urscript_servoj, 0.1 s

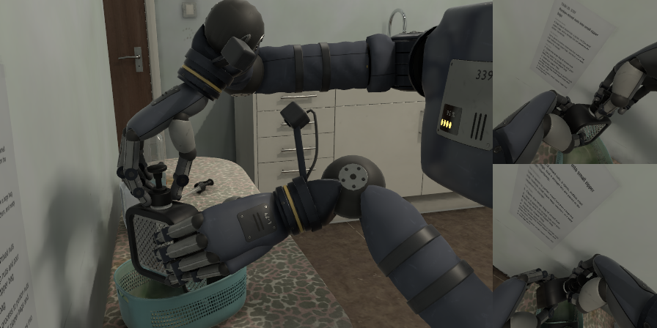R joints 87 17 -76 100 53 -95 74, 555 10 939, 0 1 -100, 100 4 0, 19, tips 14 31 124, 23 67 125, 4 64 125, -12 60 122, -28 62 109. L joints 21 18 -41 128 -14 -73 111, 539 33 887, 60 -67 -44, -76 -65 -4, 34, tips 16 -21 124, 21 -71 126, 4 -70 125, -12 -69 122, -28 -88 110. Torso joints 573. Camera 555 565 1126, -19 -94 -27, -98 20 -3
servoj([1.5165, 0.3028, -1.3185, 1.7441, 0.9250, -1.6565, 1.2915]) # right
rq_move(203) # right
set_thumb([0.014, 0.031, 0.124]) # right
set_index([0.023, 0.067, 0.125]) # right
set_middle([0.004, 0.064, 0.125]) # right
set_ring([-0.012, 0.060, 0.122]) # right
set_little([-0.028, 0.062, 0.109]) # right
servoj([0.3654, 0.3194, -0.7139, 2.2263, -0.2509, -1.2822, 1.9427]) # left
rq_move(164) # left
set_thumb([0.016, -0.021, 0.124]) # left
set_index([0.021, -0.071, 0.126]) # left
set_middle([0.004, -0.070, 0.125]) # left
set_ring([-0.012, -0.069, 0.122]) # left
set_little([-0.028, -0.088, 0.110]) # left
set_torso([0.573])

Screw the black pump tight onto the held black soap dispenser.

servoj([1.5708, 0.2021, -1.3892, 1.6584, 0.9347, -1.8304, 1.6131]) # right
rq_move(243) # right
set_thumb([0.020, 0.063, 0.110]) # right
set_index([0.021, 0.046, 0.118]) # right
set_middle([0.004, 0.054, 0.121]) # right
servoj([0.3618, 0.2918, -0.7400, 2.2239, -0.3256, -1.3292, 1.9738]) # left
rq_move(204) # left
set_thumb([0.018, -0.056, 0.112]) # left
set_index([0.020, -0.051, 0.120]) # left
set_middle([0.004, -0.060, 0.122]) # left
set_ring([-0.012, -0.065, 0.121]) # left
set_little([-0.028, -0.089, 0.110]) # left
set_torso([0.574])
